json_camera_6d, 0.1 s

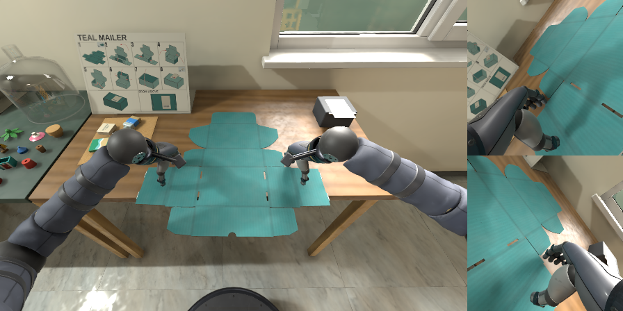R 195 47 615, 12 69 71, -27 -67 70, 72, tips 15 3 124, 22 89 126, 4 90 125, -12 91 122, -27 92 108. L -199 50 613, -12 69 71, -25 67 -70, 71, tips 15 -3 124, 21 -88 126, 4 -90 125, -12 -91 122, -27 -91 108. Base. Head 0 49. Camera 1300, 0 -66 -75
{"right": {"position": [0.195, 0.047, 0.615], "rotation": [-0.957, 0.271, -0.108, -0.267, -0.666, 0.696], "gripper": 0.072, "thumb": [0.015, 0.003, 0.124], "index": [0.022, 0.089, 0.126], "middle": [0.004, 0.090, 0.125], "ring": [-0.012, 0.091, 0.122], "little": [-0.027, 0.092, 0.108]}, "left": {"position": [-0.199, 0.050, 0.613], "rotation": [0.961, 0.261, -0.090, -0.247, 0.673, -0.697], "gripper": 0.071, "thumb": [0.015, -0.003, 0.124], "index": [0.021, -0.088, 0.126], "middle": [0.004, -0.090, 0.125], "ring": [-0.012, -0.091, 0.122], "little": [-0.027, -0.091, 0.108]}, "base": [0.000, 0.000, 0.000], "head": [0.000, 0.851]}

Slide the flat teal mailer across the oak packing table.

{"right": {"position": [0.197, 0.033, 0.604], "rotation": [-0.956, 0.271, -0.108, -0.267, -0.666, 0.696], "gripper": 0.072, "thumb": [0.015, 0.003, 0.124], "index": [0.022, 0.090, 0.126], "middle": [0.004, 0.090, 0.125], "ring": [-0.012, 0.091, 0.122], "little": [-0.027, 0.092, 0.108]}, "left": {"position": [-0.200, 0.036, 0.602], "rotation": [0.961, 0.261, -0.089, -0.247, 0.671, -0.699], "gripper": 0.072, "thumb": [0.015, -0.003, 0.124], "index": [0.021, -0.090, 0.125], "middle": [0.004, -0.090, 0.125], "ring": [-0.012, -0.091, 0.122], "little": [-0.027, -0.092, 0.108]}, "base": [0.000, 0.000, 0.000], "head": [0.001, 0.851]}
